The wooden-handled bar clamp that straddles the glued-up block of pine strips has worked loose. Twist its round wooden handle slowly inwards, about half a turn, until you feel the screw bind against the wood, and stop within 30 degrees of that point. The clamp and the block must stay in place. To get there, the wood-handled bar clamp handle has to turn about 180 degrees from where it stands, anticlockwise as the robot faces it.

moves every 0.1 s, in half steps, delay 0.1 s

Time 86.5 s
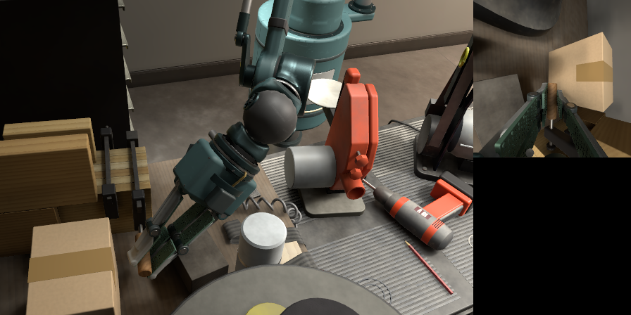C543 R477668366436567461433427486020e550505497

R503502501498500516500
R503502501499500507500
hold
hold
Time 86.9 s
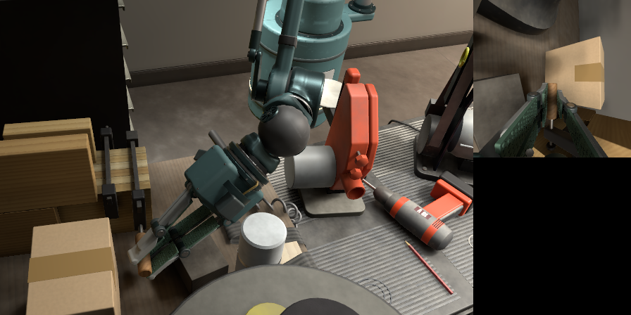C543 R477668366430559459441420487020e552508492

R503500501500500500515
R503498501
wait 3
R503496501
R510486507503500492500
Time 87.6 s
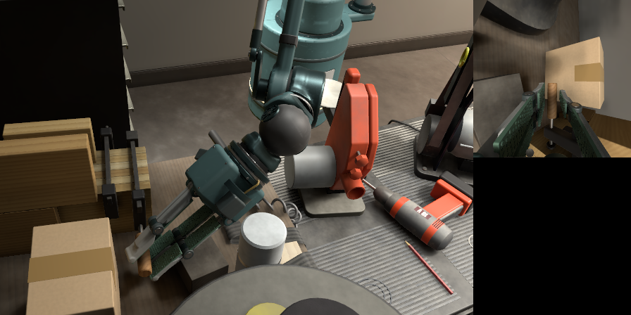C543 R478667366430559459441420487035e552508493

R519468513506500484500
R525444522507502475500
R528430525508502468500
R526420528508500464500
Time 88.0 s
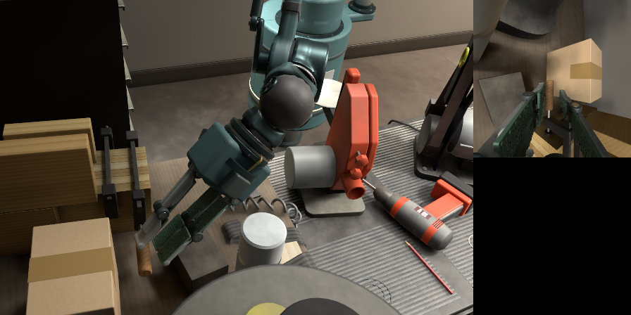C543 R482658369439570463430430484035e554501502

R521418523508500464500
R516414521508500464500
R513416519509500466500
R508432514505500472500
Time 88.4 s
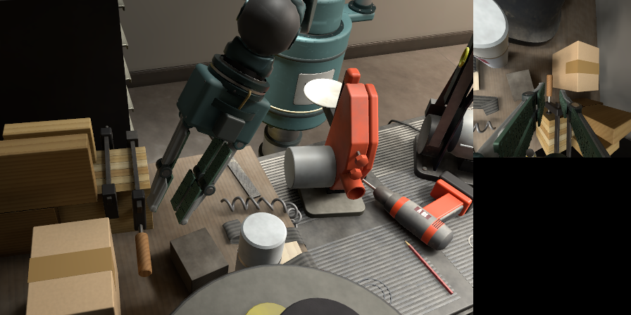C543 R487640375461587470413454480035e555490522

R503454507503500481500
R500476504502500490500
hold
hold
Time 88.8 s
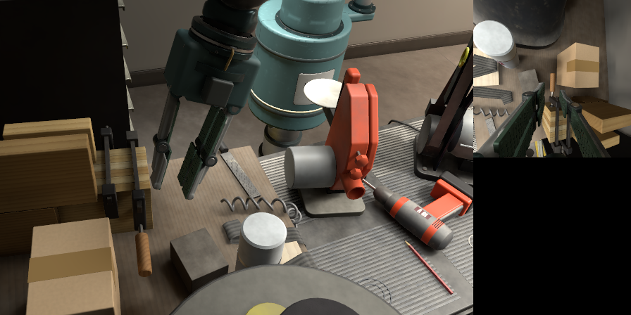C543 R488631377472592473408466479035e554487530

R500500500498500501500
hold
hold
hold
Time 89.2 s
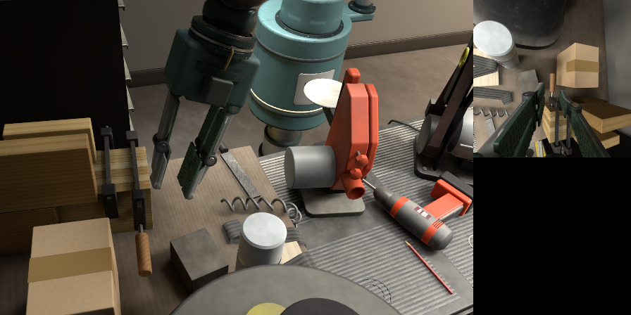C543 R488631377472592472408466480035e554487530

hold
hold
hold
hold
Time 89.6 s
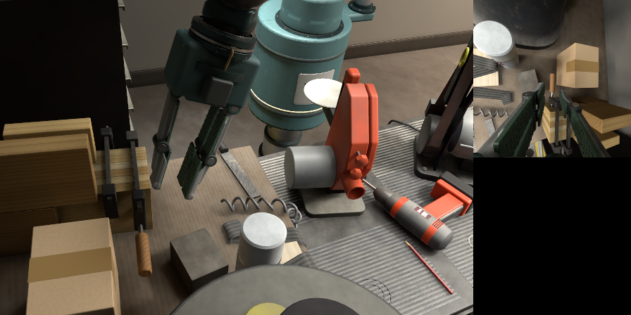C543 R488631377472592472408466480035e554487530

hold
hold
hold
hold
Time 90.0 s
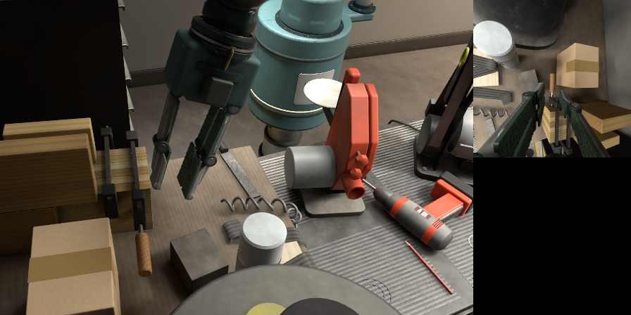C543 R488631377472592472408466480035e554487530

done
